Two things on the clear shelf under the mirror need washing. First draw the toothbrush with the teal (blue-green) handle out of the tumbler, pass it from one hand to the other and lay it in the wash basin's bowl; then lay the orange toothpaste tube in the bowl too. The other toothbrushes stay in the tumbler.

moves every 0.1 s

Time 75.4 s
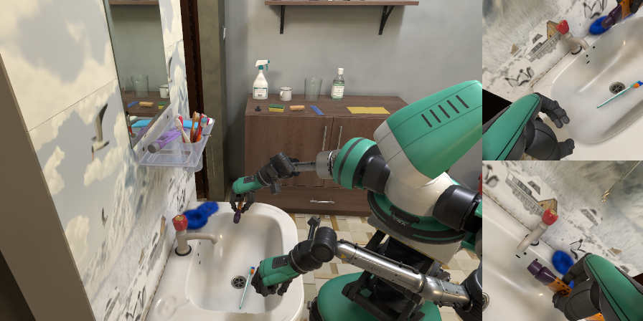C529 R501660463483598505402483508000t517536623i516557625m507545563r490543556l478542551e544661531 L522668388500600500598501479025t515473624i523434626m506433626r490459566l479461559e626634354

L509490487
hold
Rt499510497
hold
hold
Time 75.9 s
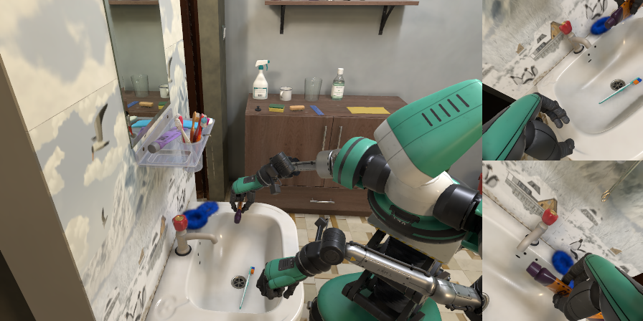C529 R501660463483598505402483508001t516535623i516557625m507545563r490543556l478542551e544660531 L524665384500600500598500478025t515473624i523434626m506433626r490459566l479461559e628633353

hold
hold
R500500500 L500498500
Re501496503 L500496500e499503502
Re503493504 L501492500e499504504
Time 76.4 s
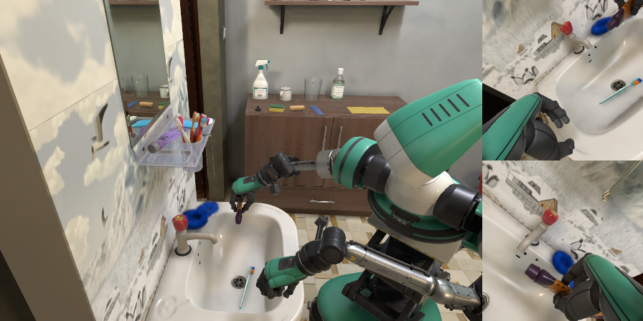C529 R501660463483598505402483508001t515535623i516557625m507545563r490543556l478542551e544660532 L524664384500600501598500478025t515473624i523434626m506433626r490459566l479461559e628634353

R501500501e505491505 L501489500e499501506
Re508490505 L501486500e500496508
Re509487506 L501485500499500501500e501493509
R500501500e510484507 L500482500e501489510
Re511483507 L501482501e501487512
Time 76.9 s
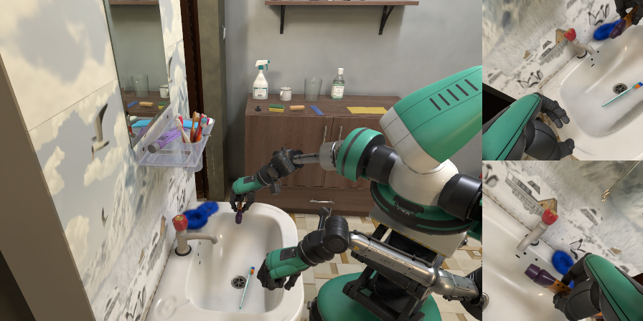C529 R501660463483598505402483508001t515535623i516557625m507545563r490543556l478542551e548654535 L525656384499600500597501478025t515473624i523434626m506433626r490459566l479461559e628632357

R501501500e511482507 L500480500e501484513
Re512480507 L500478500500499500500e502482513
Rt502511497e511480506 L500478500e501481514
Re511480506 L500477500e501480514
Re511481505 L500477499e501479514
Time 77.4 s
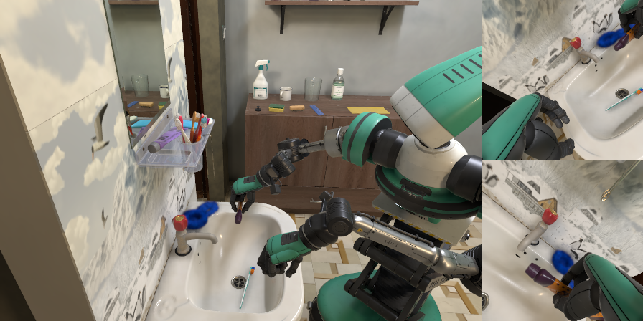C529 R501660463483598505402483508001t516535624i516557625m507545563r490543556l478542551e554644538 L525645384499600500598501478025t515473624i523434626m506433626r490459566l479461559e628622363

Re511481504 L500477500e501479514
R501500501e510481504 L500477500e501478514
Re510481503 L500479500e501479513
Re509482503 L500481499e501479513
R500499500e509482502 L500482499e501480513
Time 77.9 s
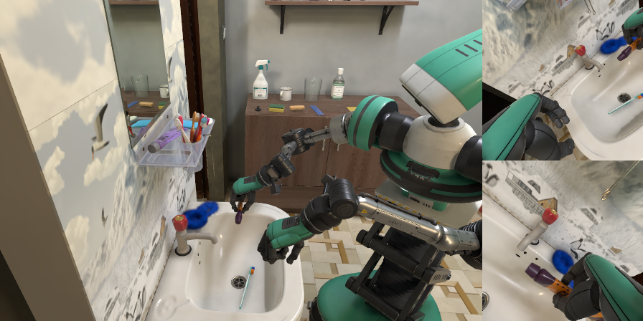C529 R501660463483599505402483508001t516535624i516557625m507545563r490543556l478542551e559635539 L525634384499600500598501478025t515473624i523434626m506433626r490459566l479461559e629611370

R501499500e508484501 L500484499e501482512
Re507487501 L500485500e500485511
Re505490501 L500488500e499488509
R500498500e504492501 L500490500e499492508
Re503494500 L500493499500500500500e499495507
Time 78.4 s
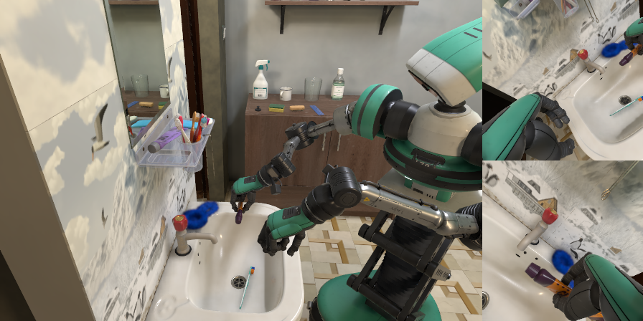C529 R501660463483599504402483508001t516535624i516557625m507545563r490543556l478542551e562629540 L524628384500600500598500478025t515473624i523434626m506433626r490459566l479461559e629604376

L500496499e498498506
Le498501504
L500498500500500500500
hold
hold
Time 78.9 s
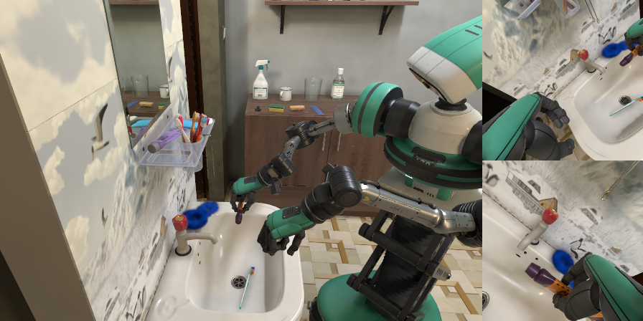C529 R501660463483599504402483508001t516535624i516557625m507545563r490543556l478542551e562628540 L524628384500600500598500478025t515473624i523434626m506433626r490459566l479461559e628604378

hold
R500504498501500500500
R500512494502500498500
R500525487504500496500
R500534482505500495500 L500500500
R500542479506500495500
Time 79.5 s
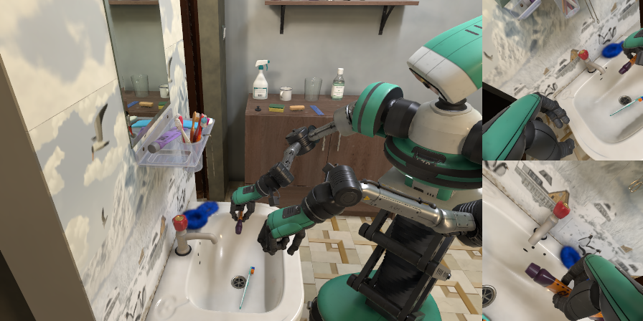C529 R501669459488599509401487508001t516535624i516557625m507545563r490543556l478542551e562633533 L524628384500600500598500478025t515473624i523434626m506433626r490459566l479461559e628604378

R500544478506500494500
R500543479505500495500
R499540481504500496500
R496536484503500497500
R495532486
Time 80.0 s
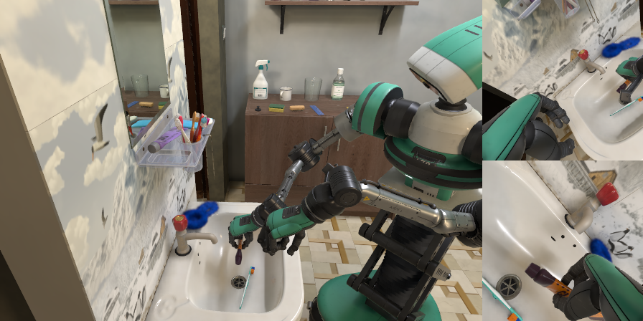C529 R500691449497598518400496507001t516535624i516557625m507545563r490543556l478542551e564641517 L524628384500600500598500478025t515473624i523434626m506433626r490459566l479461559e628604378

R494528488e500504483
R494527490
R493525491
R494523492
R496517493
